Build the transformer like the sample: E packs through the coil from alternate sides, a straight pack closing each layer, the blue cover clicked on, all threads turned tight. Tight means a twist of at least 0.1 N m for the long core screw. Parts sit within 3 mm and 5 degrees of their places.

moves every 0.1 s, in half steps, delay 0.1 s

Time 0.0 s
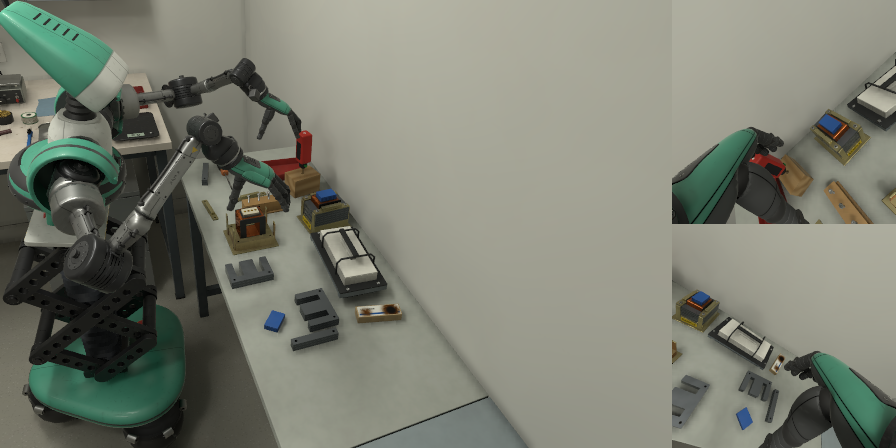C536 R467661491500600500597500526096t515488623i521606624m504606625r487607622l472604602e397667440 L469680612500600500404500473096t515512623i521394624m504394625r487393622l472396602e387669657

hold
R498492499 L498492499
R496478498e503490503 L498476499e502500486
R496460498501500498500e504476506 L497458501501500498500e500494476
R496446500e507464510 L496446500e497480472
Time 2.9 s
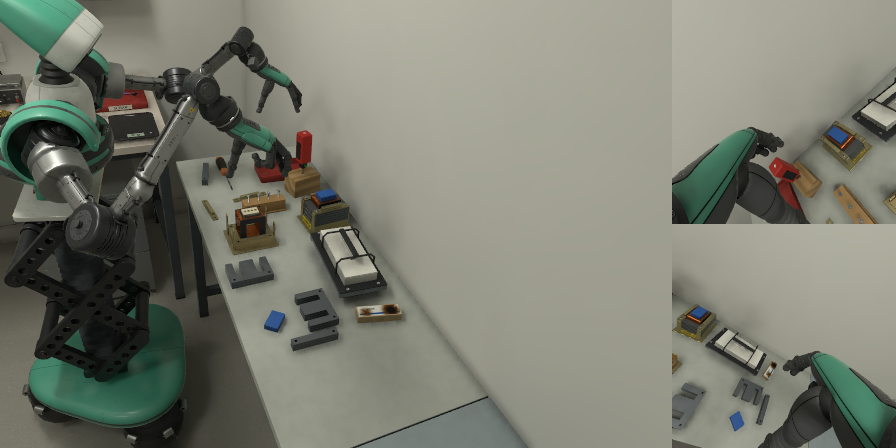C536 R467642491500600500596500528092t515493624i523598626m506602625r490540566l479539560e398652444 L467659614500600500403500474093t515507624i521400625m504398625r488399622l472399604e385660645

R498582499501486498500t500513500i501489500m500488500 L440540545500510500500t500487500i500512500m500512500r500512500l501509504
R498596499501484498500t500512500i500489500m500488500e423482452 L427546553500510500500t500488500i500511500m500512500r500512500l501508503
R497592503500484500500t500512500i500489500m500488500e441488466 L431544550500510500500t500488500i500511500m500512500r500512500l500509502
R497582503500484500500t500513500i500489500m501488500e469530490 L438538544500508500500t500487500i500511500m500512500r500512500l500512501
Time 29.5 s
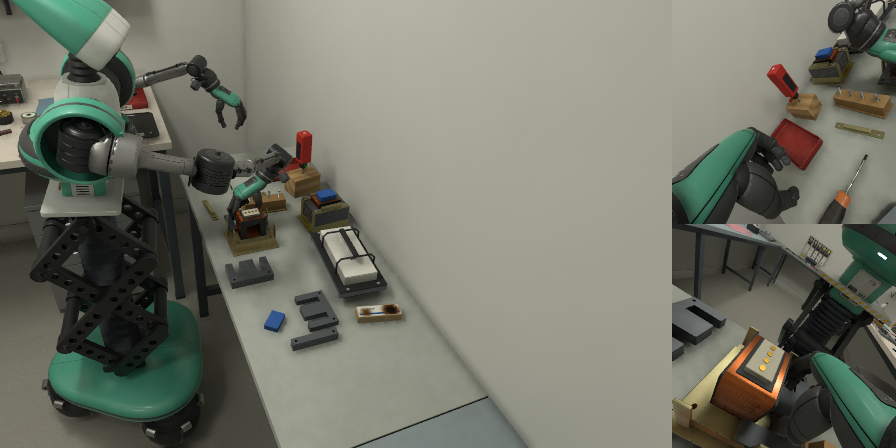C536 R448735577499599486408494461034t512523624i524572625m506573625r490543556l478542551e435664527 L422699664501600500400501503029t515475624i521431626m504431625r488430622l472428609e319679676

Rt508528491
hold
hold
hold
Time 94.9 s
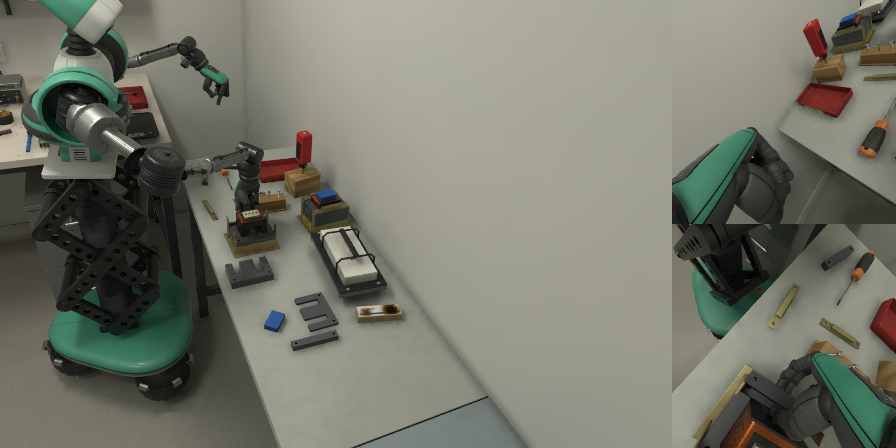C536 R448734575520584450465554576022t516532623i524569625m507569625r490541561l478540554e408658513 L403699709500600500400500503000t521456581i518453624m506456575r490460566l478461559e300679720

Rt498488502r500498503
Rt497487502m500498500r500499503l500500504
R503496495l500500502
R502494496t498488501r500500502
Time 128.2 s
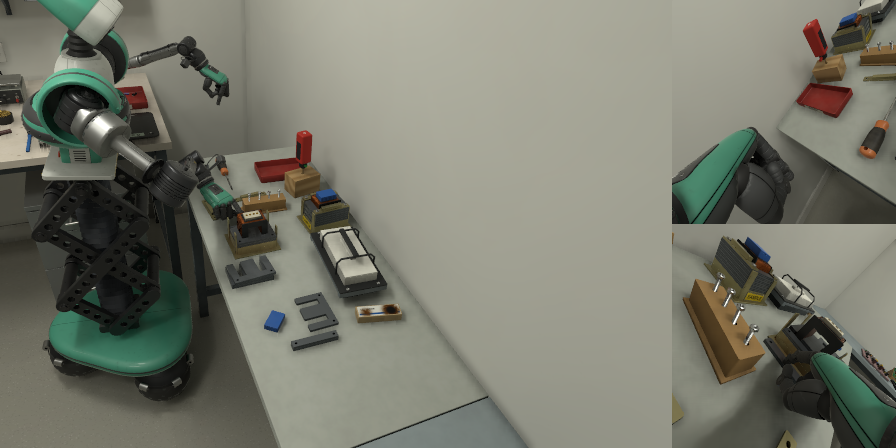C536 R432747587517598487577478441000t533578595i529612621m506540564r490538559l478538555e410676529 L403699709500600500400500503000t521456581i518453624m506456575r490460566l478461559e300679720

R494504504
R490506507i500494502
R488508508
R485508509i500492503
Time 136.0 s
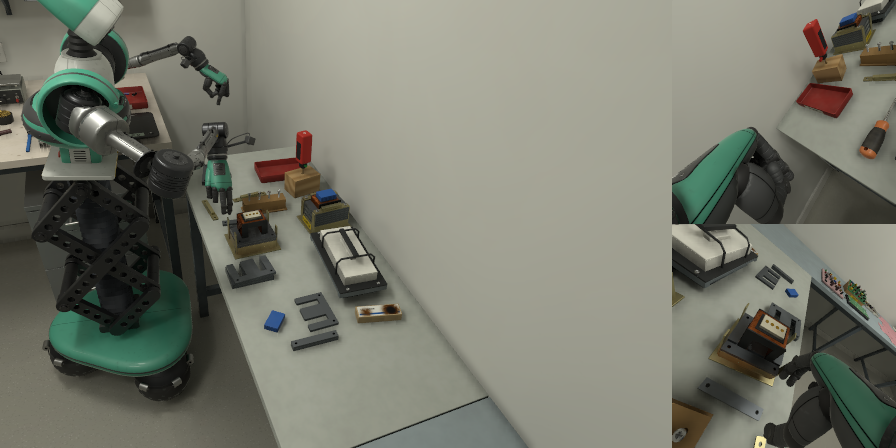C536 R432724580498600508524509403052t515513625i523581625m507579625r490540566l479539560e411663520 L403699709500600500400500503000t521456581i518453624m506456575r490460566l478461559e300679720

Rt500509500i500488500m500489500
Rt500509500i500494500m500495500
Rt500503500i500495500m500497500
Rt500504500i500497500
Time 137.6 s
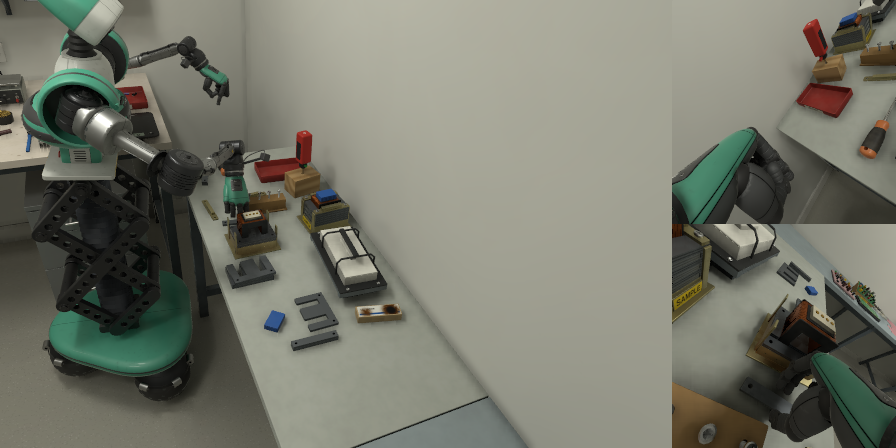C536 R443743586499600506526506404027t515526624i523568625m507568625r490540567l479539560e414669531 L403699709500600500400500503000t521456581i518453624m506456575r490460566l478461559e300679720

hold
hold
hold
R500492500
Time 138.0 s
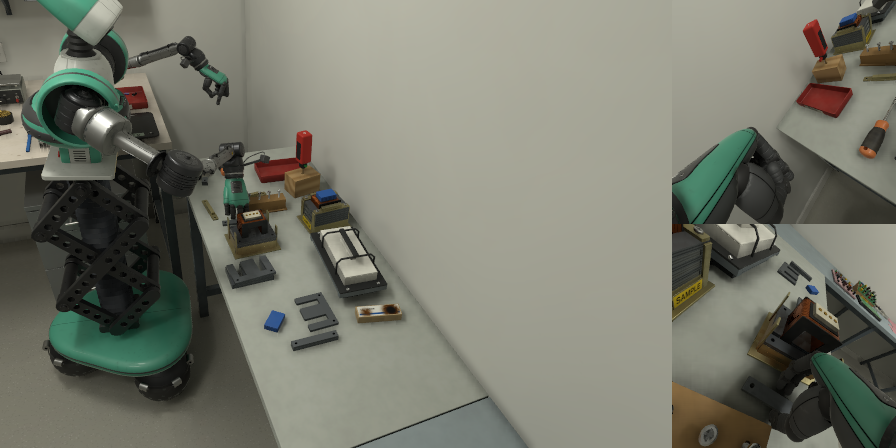C536 R443743586499600506526506404027t515526624i523567625m507567625r490540567l479539560e414670531 L403699709500600500400500503000t521456581i518453624m506456575r490460566l478461559e300679720

R496476498i501501501m500501501
R488456492m500501500
R476444485
R464438477
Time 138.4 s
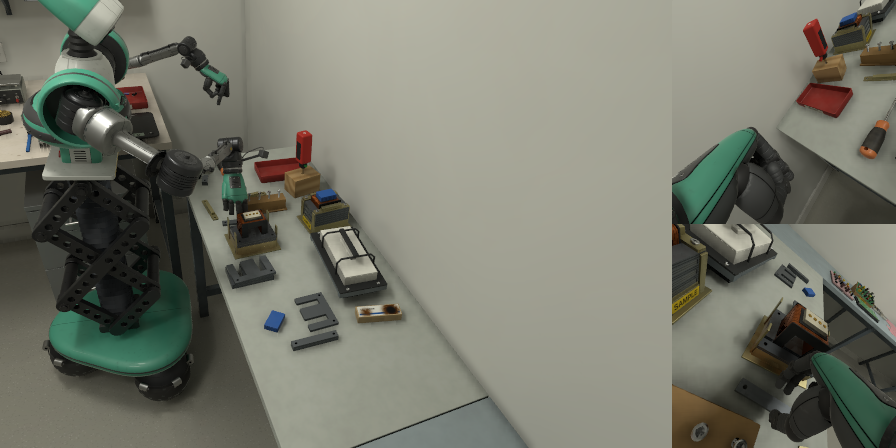C536 R441735585499600506526507404027t515526624i524568626m507568625r490540567l479539560e413667527 L403699709500600500400500503000t521456581i518453624m506456575r490460566l478461559e300679720

R457438474
R463448476e494476471
R473462481e498476481
R486480492e500484491
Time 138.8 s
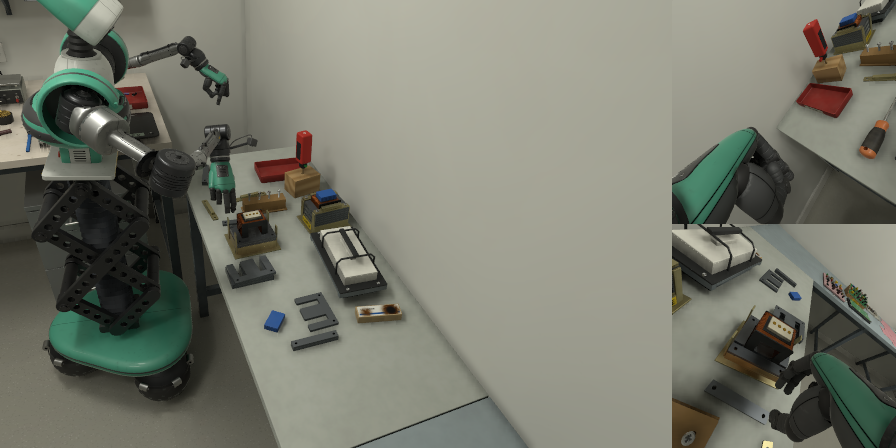C536 R433724580499600507526507404028t515526624i524568626m507568625r490540567l479539560e412662521 L403699709500600500400500503000t521456581i518453624m506456575r490460566l478461559e300679720

hold
R500500500499500502500
hold
R500502500
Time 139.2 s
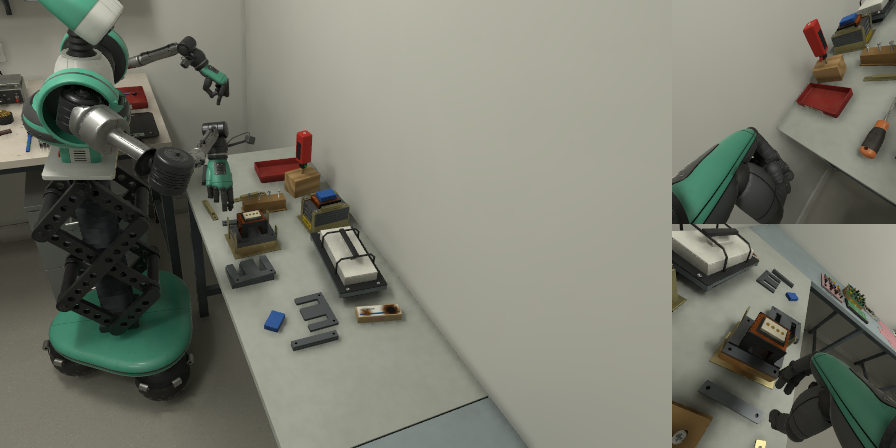C536 R432724580498600506526507404028t515526624i524568626m507568625r490540567l479539560e412662520 L403699709500600500400500503000t521456581i518453624m506456575r490460566l478461559e300679720

R508510506
R517522512
R527538517
R536550523
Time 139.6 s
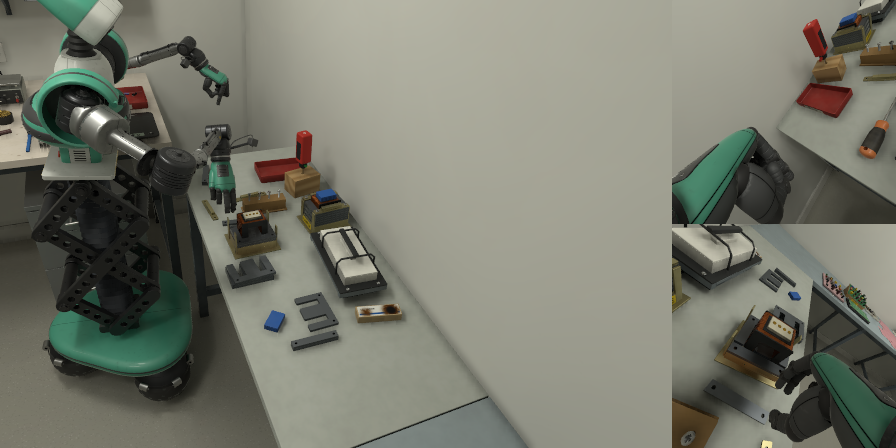C536 R436728582498600506526506404028t515526624i524568626m507568625r490540567l479539560e413664523 L403699709500600500400500503000t521456581i518453624m506456575r490460566l478461559e300679720

R537554524
R534550522
R520542514
R508534506
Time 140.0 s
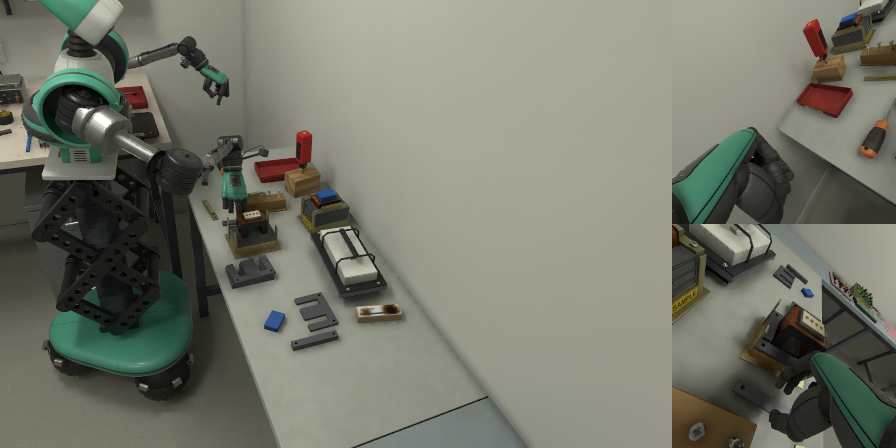C536 R442739586498600506526506404028t515526624i524568626m507568625r490540567l479539560e414668530 L403699709500600500400500503000t521456581i518453624m506456575r490460566l478461559e300679720

R504528502
R502522501e501504507
R500514500e503500503
hold
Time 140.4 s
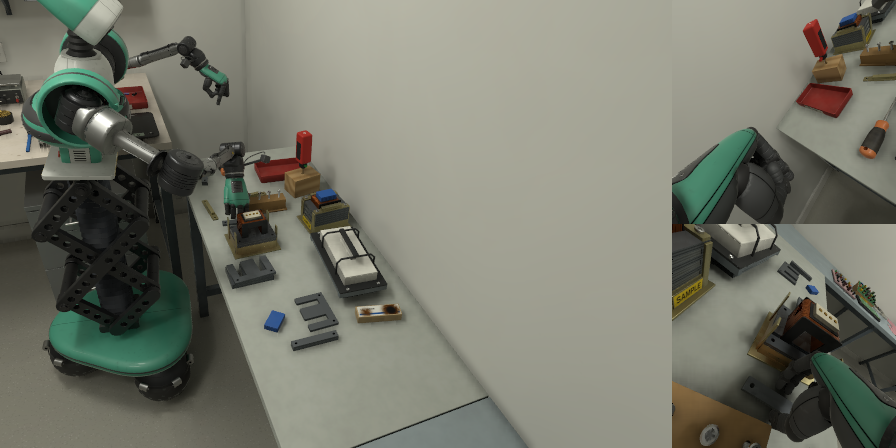C536 R443743586499600506526506404027t515526624i524568626m507568625r490540567l479539560e414669532 L403699708500600500400500503000t521456581i518453624m506456575r490460566l478461559e301679720

hold
hold
R497494501
R496476500i500501500
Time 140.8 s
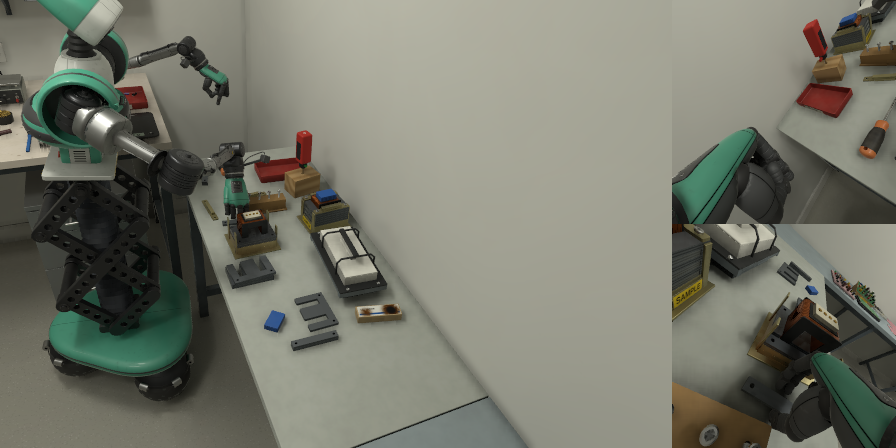C536 R443743587498600506526506404027t515526624i524568626m507568625r490540567l479539560e414669532 L403699709500600500400500503000t521456581i518453624m506456575r490460566l478461559e301680720

R490456493
R478444486
R464438477500502500500
R458438472i500499500
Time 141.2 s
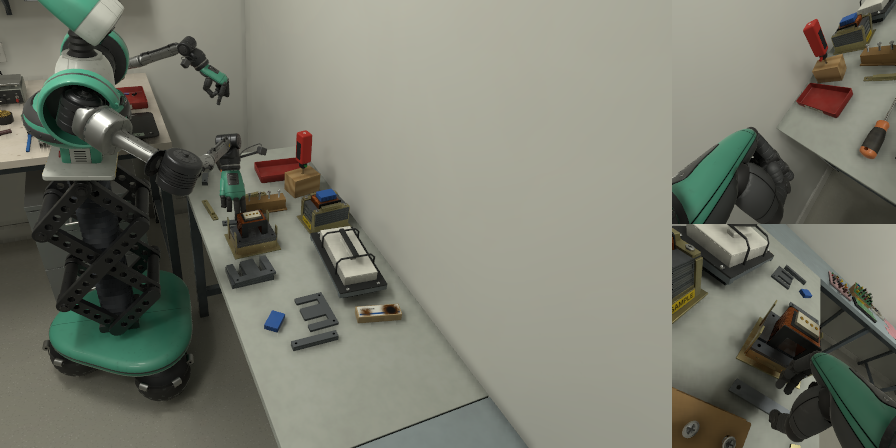C536 R438732584499600506526506404028t515526624i524568625m507568625r490540567l479539560e413665526 L403699709500600500400500503000t521456581i518453624m506456575r490460566l478461559e301679720

R462448474e491476467
R473462483e495478478
R484480491
hold
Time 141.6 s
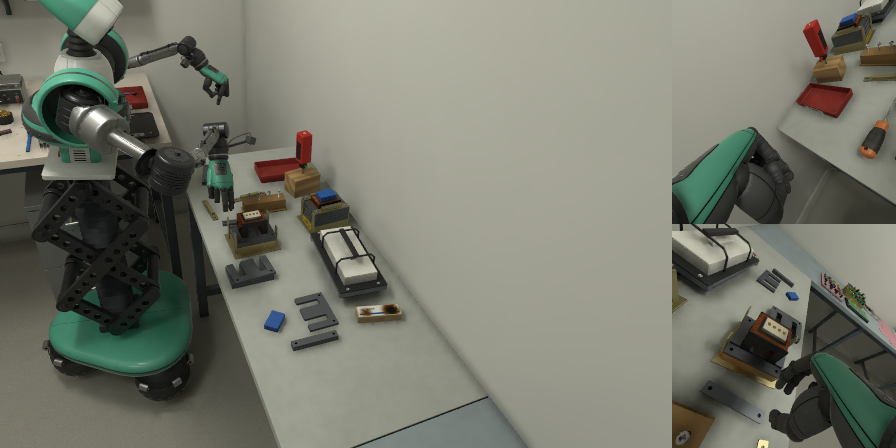C536 R432723580499600506525506403027t515526624i524567625m507568625r490540567l479539560e412661520 L403699709500600500400500503000t521456581i518453624m506456575r490460566l478461559e300679720

hold
hold
R508512506
R518524513
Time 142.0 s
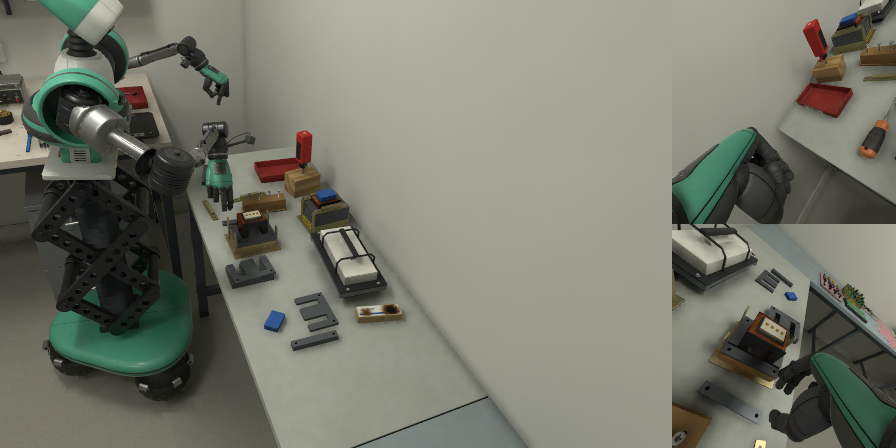C536 R433725581498600506525506403027t515526624i524567625m507568625r490540567l479539560e412662521 L403699708500600500400500503000t521456581i518453624m506456575r490460566l478461559e300679720

R527540519
R536550523
R537554524
R535550520
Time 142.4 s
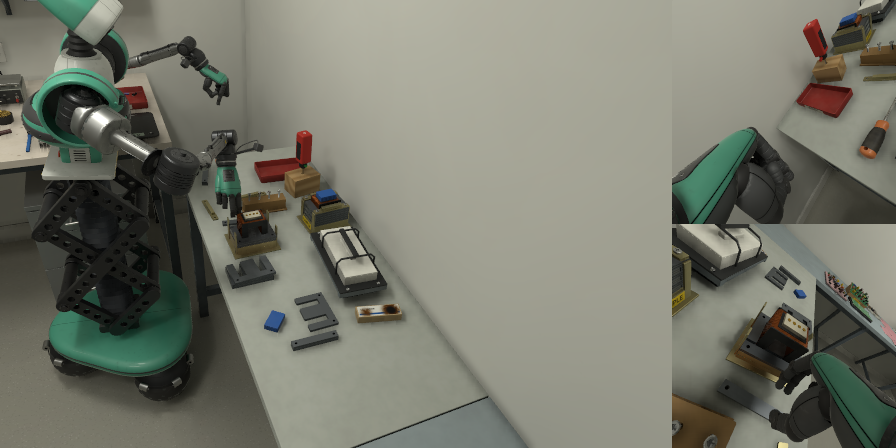C536 R440734585498600506525506403027t515526624i524567625m507568625r490540567l479539560e414666528 L403699709500600500400500503000t521456581i518453624m506456575r490460566l478461559e300679720

R521542512
R508534506
R503528503
R500522500
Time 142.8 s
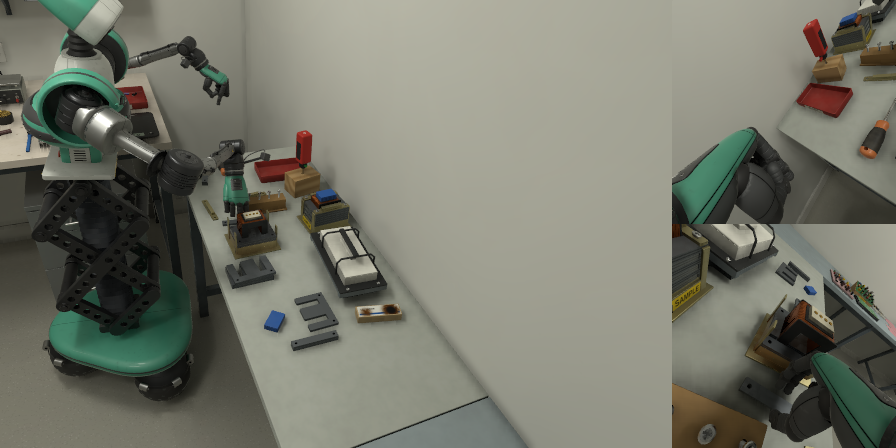C536 R443742587498600506525506403027t515526624i524567625m507568625r490540567l479539560e414669531 L403699709500600500400500503000t521456581i518453624m506456575r490460566l478461559e300679720

R500512500
Ri500501500
hold
hold
Rt500505500i500497501m500496501
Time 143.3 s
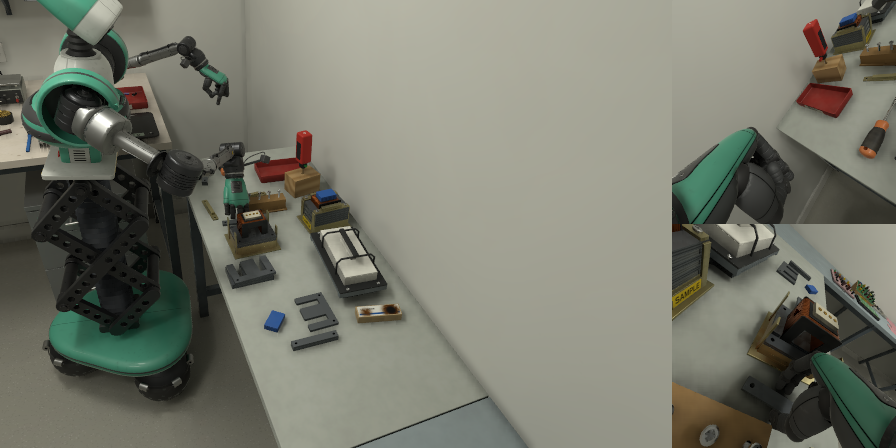C536 R443743587499600506525506403026t515526624i524567625m506568625r490540567l479539560e414670532 L403699709500600500400500503000t521456581i518453624m506456575r490460566l478461559e300679720

R498506499
Rt500505500i500496500m500495500
Rt500499500i500494500m500494500
Ri500494500m500494500
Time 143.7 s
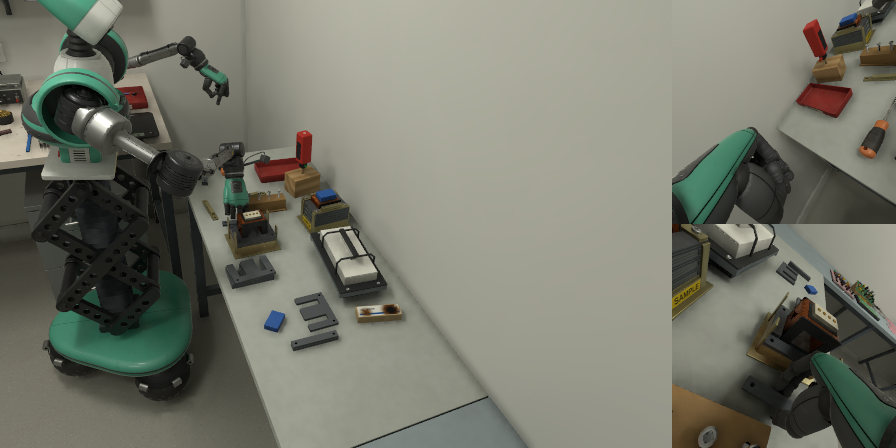C536 R443743586499600505525505403019t515530625i524564626m507563626r490540567l479539560e414670532 L403699708500600500400500503000t521456581i518453624m506456575r490460566l478461559e300679720

Ri500494500m500500499
Ri500493500
Rt500501500i500493500
Rt500508498i499496498m500497499r500500499
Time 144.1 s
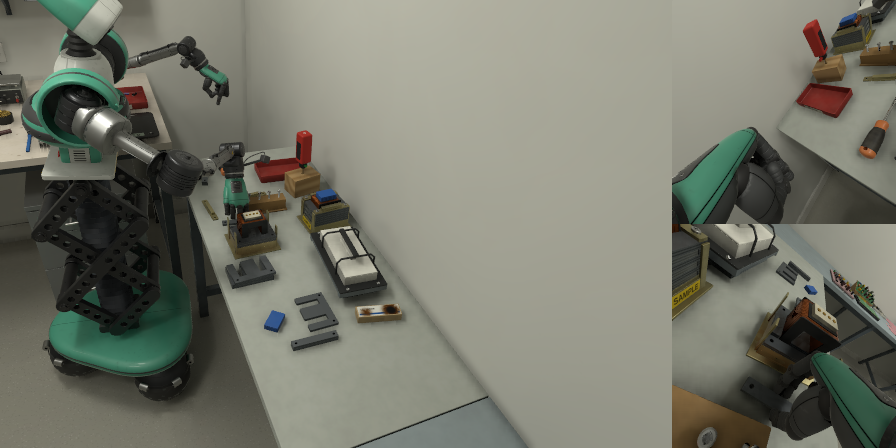C536 R443743586499600505525505403018t515527625i524558627m507563625r490540567l479539560e414670531 L403699708500600500400500503000t521456581i518453624m506456575r490460566l478461559e300679720

Rt502521494i498492496m499490497r500500497l500500498
Rt503531488i497487493m499486494
Rt504531487i497483493m499486494r500500497l501500497
Rt504525490i497485494m499488495r500500497
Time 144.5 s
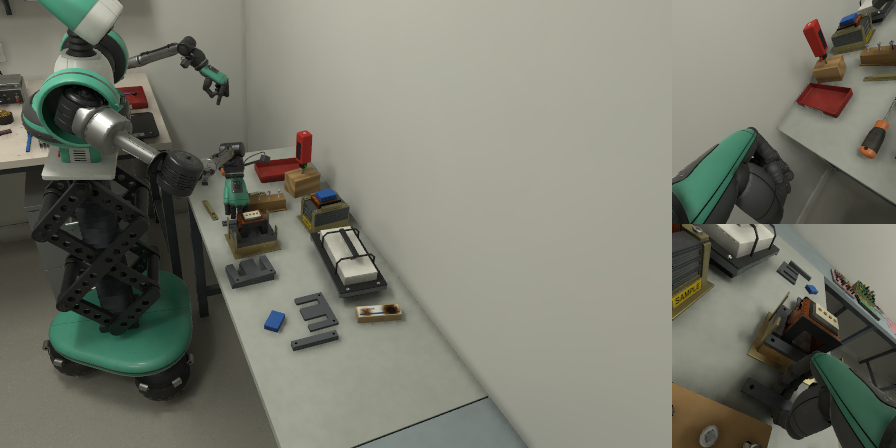C536 R443743587499600506525506403007t515536622i524557625m506558624r490540563l479539557e414670531 L403699709500600500400500503000t521456581i518453624m506456575r490460566l478461559e300679720

Rt503520492i498487495m499490496r500500497l501501497
Rt503522491r500500497
Rm500489495r500500497l500500498
Rt503523490i497486494m500488495r500501497l500500498
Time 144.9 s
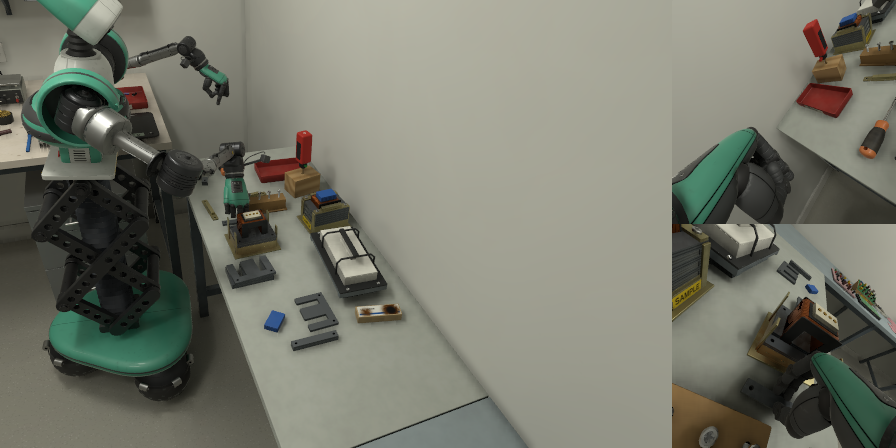C536 R443743586499600506525507403007t515536623i525557625m506558624r490540560l479540554e414670531 L403699709500600500400500503000t521456581i518453624m506456575r490460566l478461559e300679720

Rt503524489l500500498
Rt503525489i496485494m499488494l500501498
Rr499501498
R497504501e504494502
R497492501
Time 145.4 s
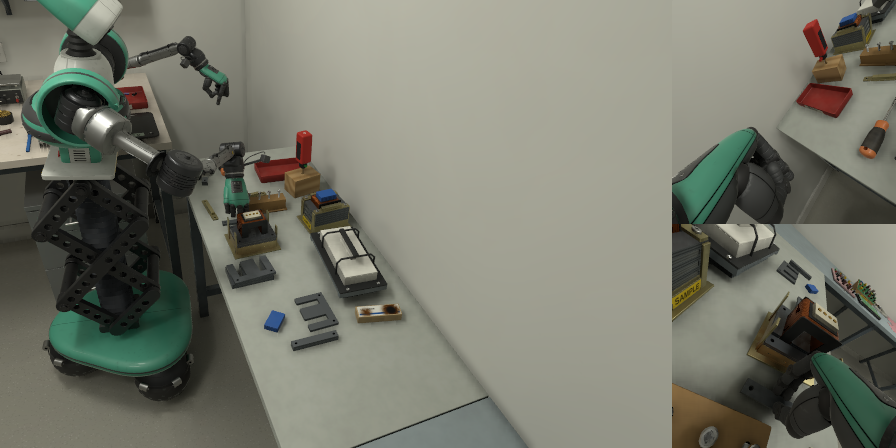C536 R443743586499600507525507403007t515536623i524557625m506558624r490541557l479541552e414669531 L403699709500600500400500503000t521456581i518453624m506456575r490460566l478461559e300679720

R497468501r500502499l500501499
R500434500
R501420498502486501500
R501428498504464502500
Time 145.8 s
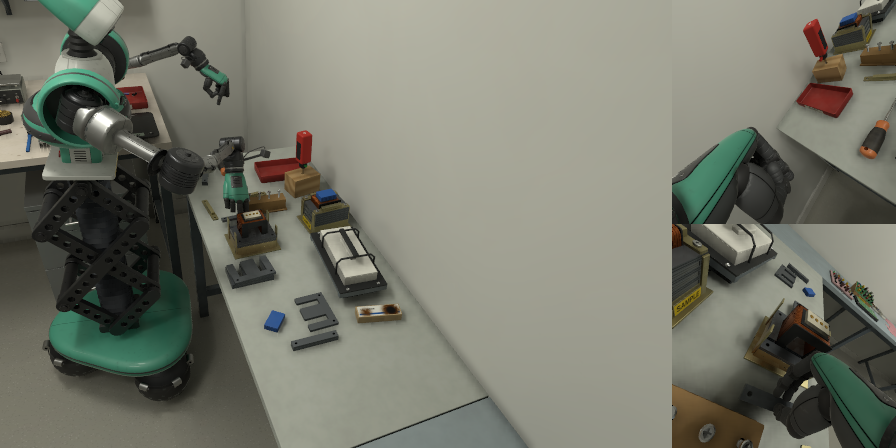C536 R443734587498600507526507404006t513535623i523554624m506557623r490543556l478542551e415665529 L403699709500600500400500503000t521456581i518453624m506456575r490460566l478461559e300679720

R502444496505448503500
R503456497506444505500e491460456
R503464497506442505500
R503468497506442505500
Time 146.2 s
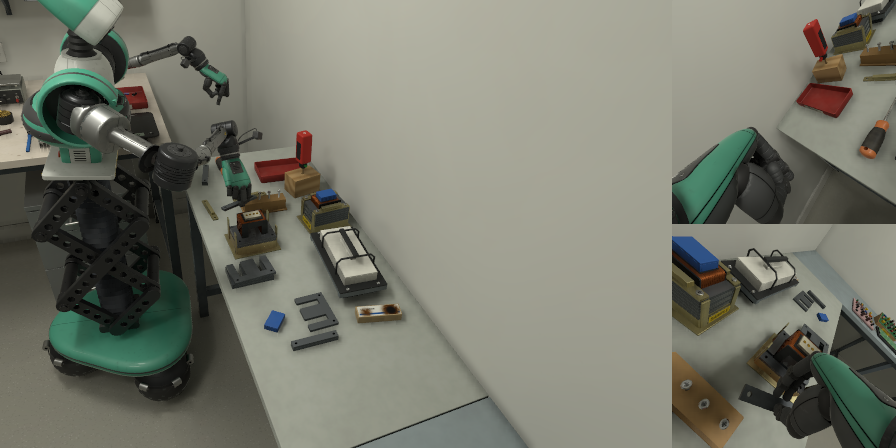C536 R443722586493599509559511420006t513535623i523554624m506557623r490543556l478542551e413657519 L403699709500600500400500503000t521456581i518453624m506456575r490460566l478461559e300679720

R503468499506442505500
R503468499506442507500
R503468499504444506500
R503470499504444506500
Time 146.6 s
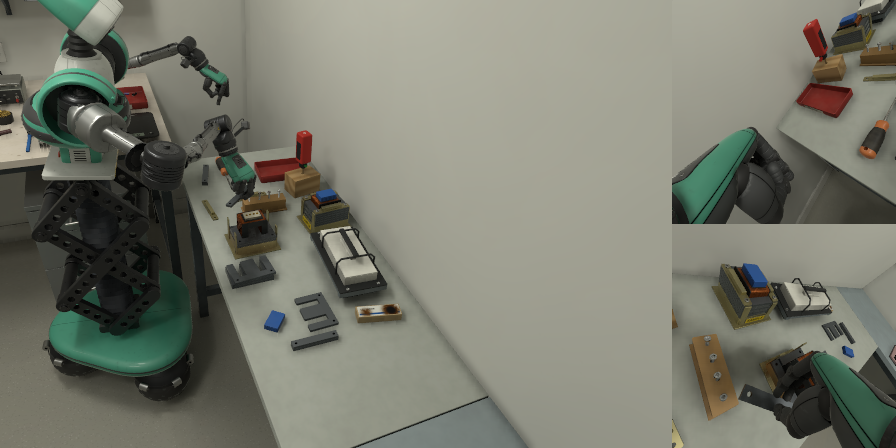C536 R444716586485599508586517453006t513535623i523554624m506557623r490543556l478542551e408652511 L403699709500600500400500503000t521456581i518453624m506456575r490460566l478461559e300679720

R503472499503442508500e478476466
R503472499503442508500
R503478499501442507500
R503490499501442507500
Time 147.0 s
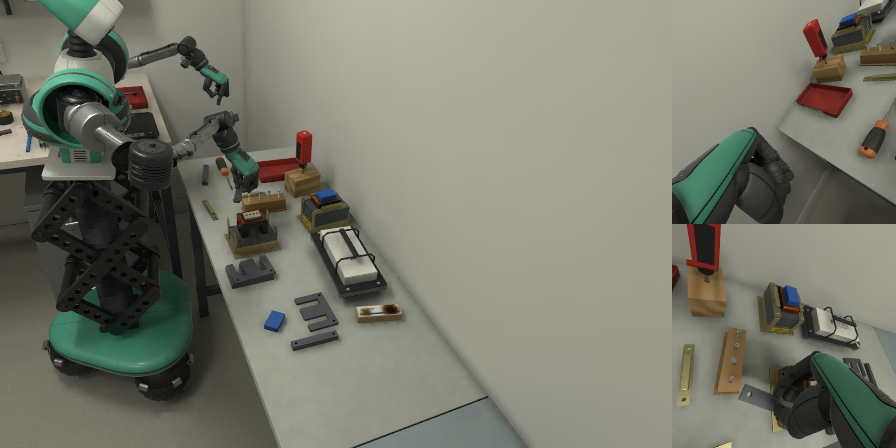C536 R444710585477597502597523493006t513535623i523554624m506557623r490543556l478542551e404649504 L403699709500600500400500503000t521456581i518453624m506456575r490460566l478461559e300679720

R503496499499442506500
R502498501499442506500
R502498501498442508500
R502500501497442507500
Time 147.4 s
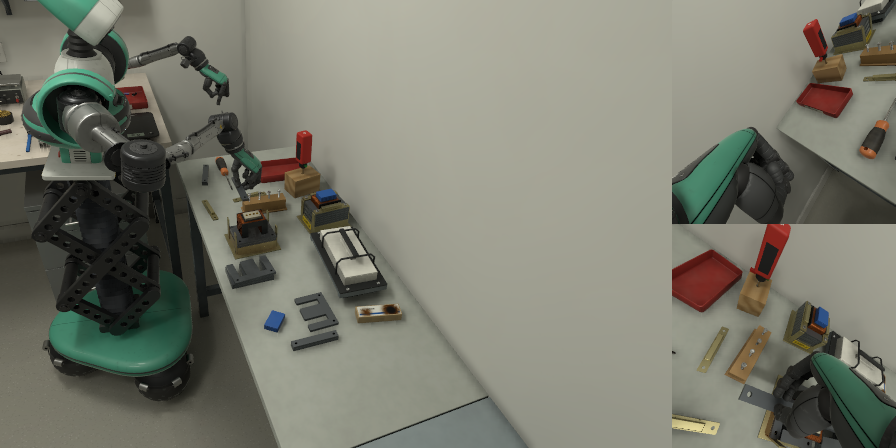C536 R444709585474596490590528534006t513535623i523554624m506558623r490543556l478542551e402648502 L403699709500600500400500503000t521456581i518453624m506456575r490460566l478461559e300679720

R500500500497442505500e503496503
R500500500496442505500
R499500502496442505500
R499502502494442504500
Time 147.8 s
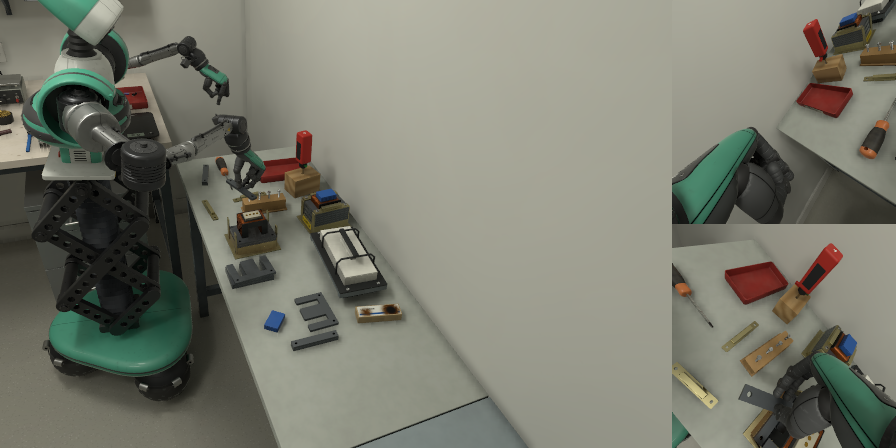C536 R445709585477594476566533567006t513535623i523554624m506558623r490543556l478542551e403648504 L403699709500600500400500503000t521456581i518453624m506456575r490460566l478461559e300679720

R500504500494442504500
R500506500494442504500e513498515
R497510501494442504500
R497514501493444501500
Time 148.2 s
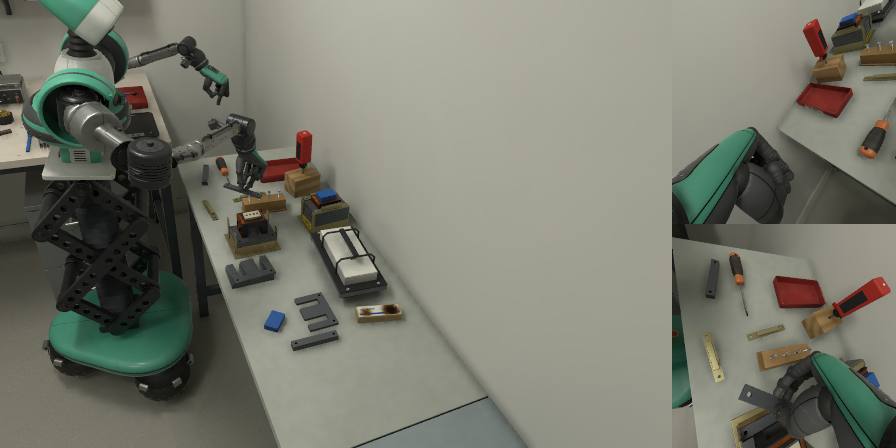C536 R445711584487592464532538587006t513535623i523554624m506558623r490543556l478542551e406648507 L403699709500600500400500503000t521456581i518453624m506456575r490460566l478461559e300679720

R498522499491444500500
R498526499492442498500
R496532498494442499500
R496540498494442499500e511508518
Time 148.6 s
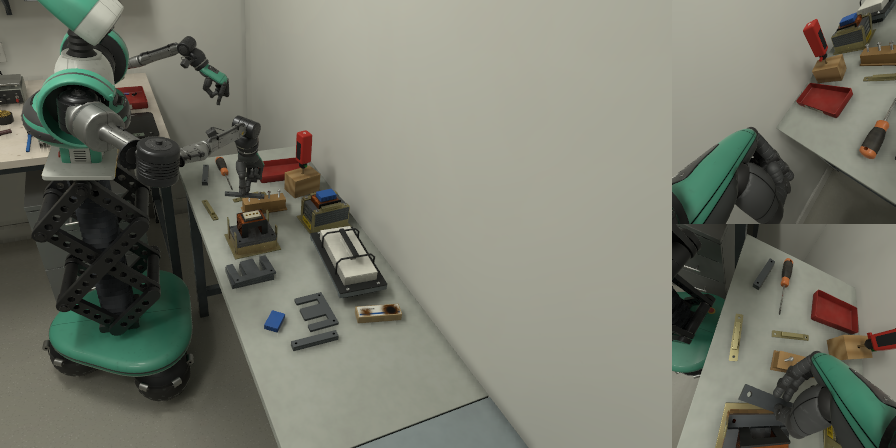C536 R445716584504590456494544590006t513535623i523554624m506558623r490543556l478542551e409651511 L403699709500600500400500503000t521456581i518453624m506456575r490460566l478461559e300679720

R496548498494448499500
R498552499495462497500
R498544499496478498500
R498520499500490500500
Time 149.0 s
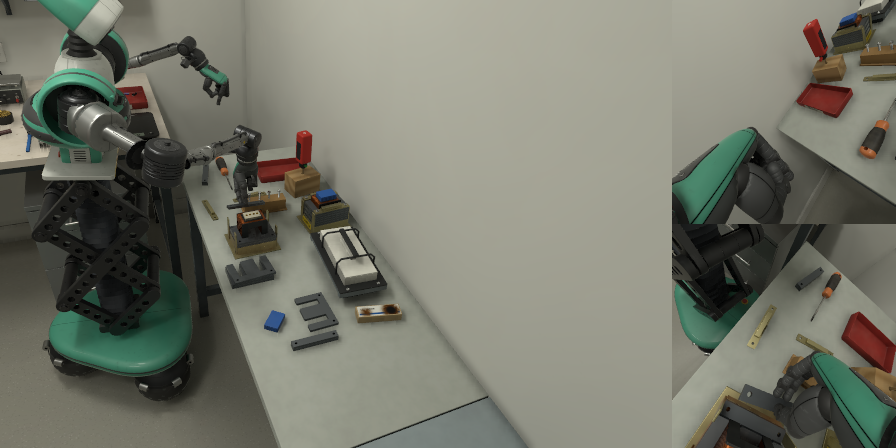C536 R445726584519588456465548581006t513535623i523554624m506558623r490543556l478542551e411654515 L403699709500600500400500503000t521456581i518453624m506456575r490460566l478461559e300679720

hold
R498498499500500500500
hold
R503506495499504497500
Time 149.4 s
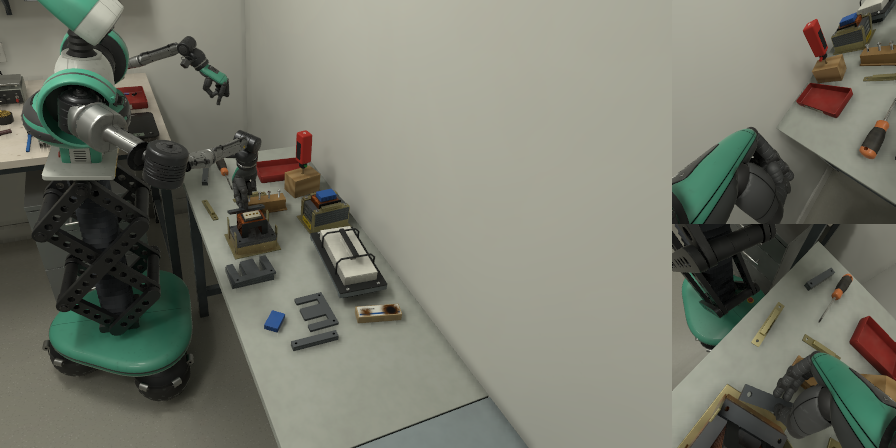C536 R445728584520588456463548580006t513535623i523554624m506558623r490543556l478542551e411654515 L403699709500600500400500503000t521456581i518453624m506456575r490460566l478461559e300679720

R506518483498508490500
R505522474497510488500
R508514473497506492500
R506504478
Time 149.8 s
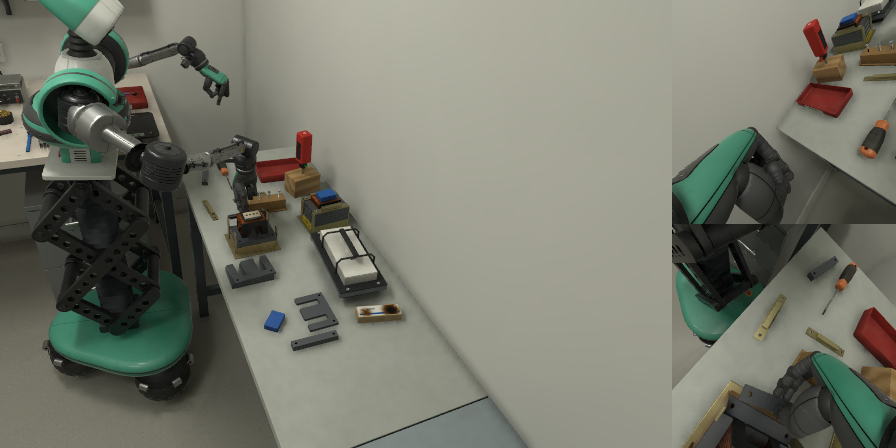C536 R447731579523586454470552580006t513535623i523554624m506558623r490543556l478542551e409655512 L403699709500600500400500503000t521456581i518453624m506456575r490460566l478461559e300679720

R501500483
R497500488500504500500
R498500490500512500500
R502500490500518500500
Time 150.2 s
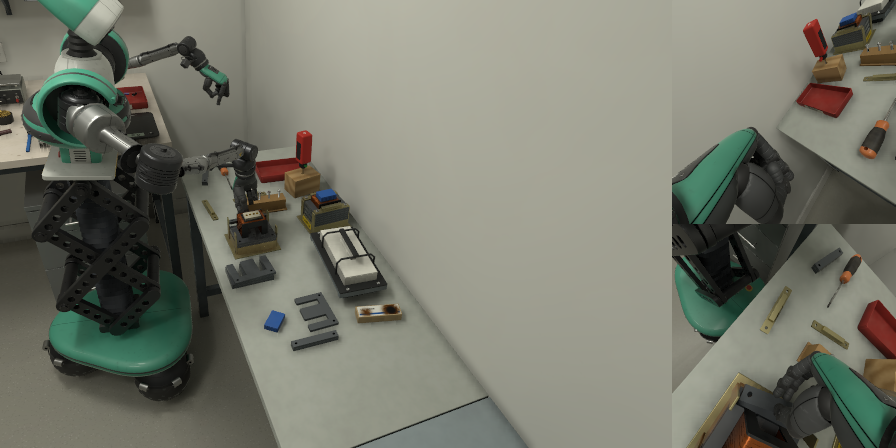C536 R446732576522585453472552581006t513535623i523554624m506558623r490543556l478542551e407654510 L403699709500600500400500503000t521456581i518453624m506456575r490460566l478461559e300679720

R508502488500516500500
R507504490500510500500
R503508495
R501508498500502500500
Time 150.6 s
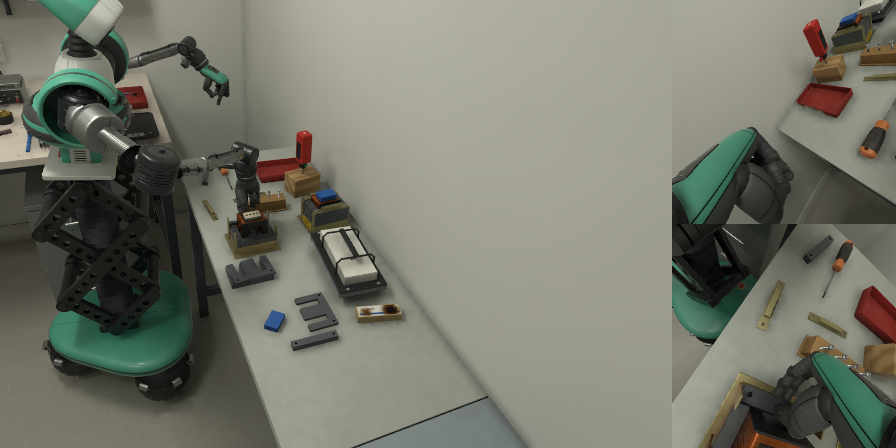C536 R448732574517586451480552583006t513535623i523554624m506558623r490543556l478542551e407655509 L403699709500600500400500503000t521456581i518453624m506456575r490460566l478461559e300679720

hold
hold
Rt505526489i498489495
Rt505520493i499494497m500493497r500499502l500499501
Rt503506499i500503500m500500501r500499504l501499503
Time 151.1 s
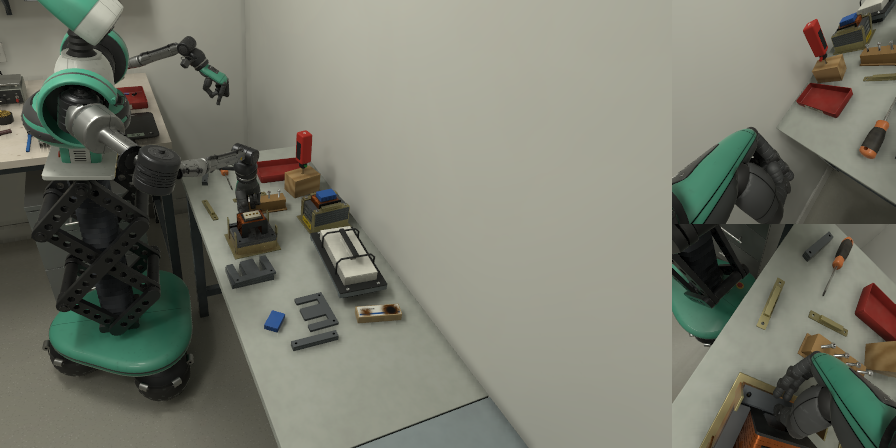C536 R448733574517586451481552584006t513534623i523553624m506557623r490543556l478542551e407655510 L403699709500600500400500503000t521456581i518453624m506456575r490460566l478461559e300679720

Rt502497501i501509501m500506502r500497507l501498507
Rt502495501i501510501m500506502r500498507l500499504
Rt502495501m500506501r500499505
R500500500i500502501m500502501l500500502
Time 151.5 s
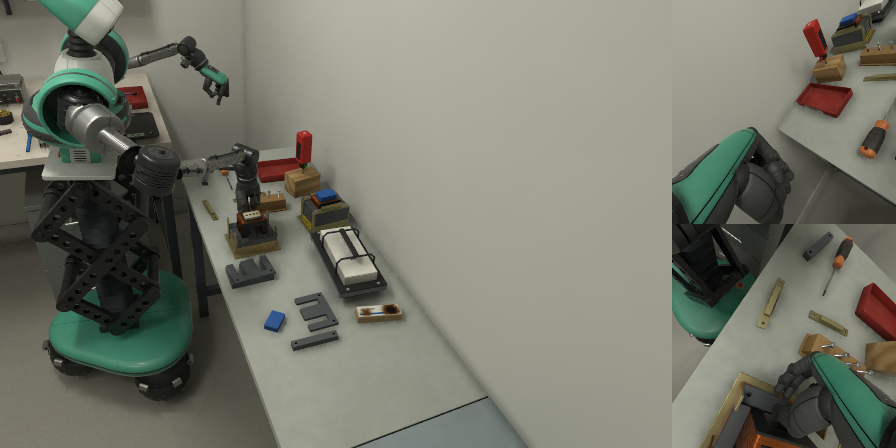C536 R448733574517586451481552583016t515532624i524563625m506563625r490540564l478540556e407655510 L403699709500600500400500503000t521456581i518453624m506456575r490460566l478461559e300679720

Rt500499500r500500502
Rm500499500
Rl501500501
hold
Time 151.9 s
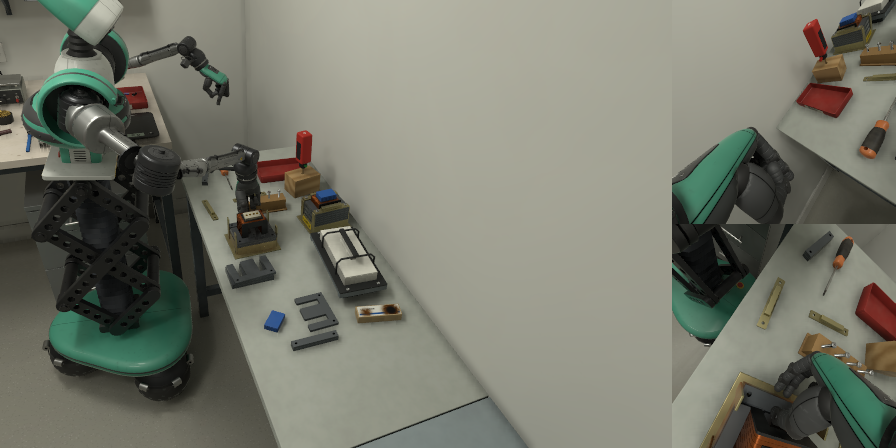C536 R448734574517586451481552583018t515530624i524563626m506563625r490540566l479540559e407655510 L403699709500600500400500503000t521456581i518453624m506456575r490460566l478461559e300679720

R499500502
Rl500499501
R498500504
hold
R499498502
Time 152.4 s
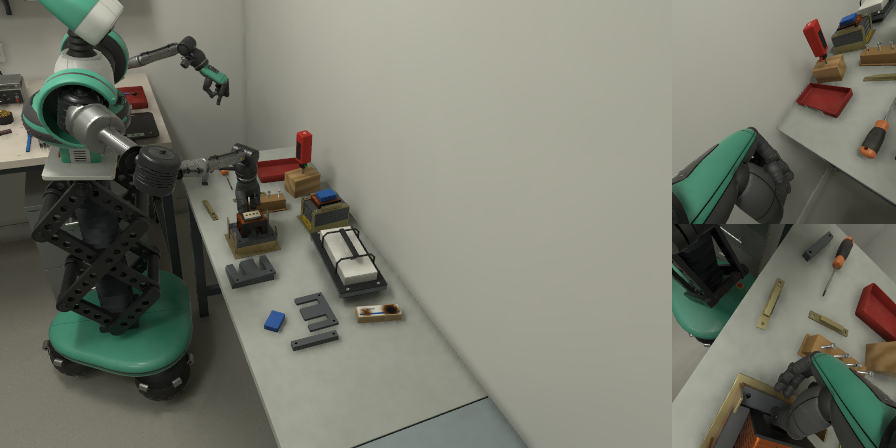C536 R447734575517586451481552583018t515530624i524563626m506563625r490540566l479539560e407655510 L403699709500600500400500503000t521456581i518453624m506456575r490460566l478461559e300679720

hold
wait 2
R499498502497486503500t500504500i500494500m500495500
R501494503494474504500e511492514
R504494502496474505500t500504500i500494499m500495500
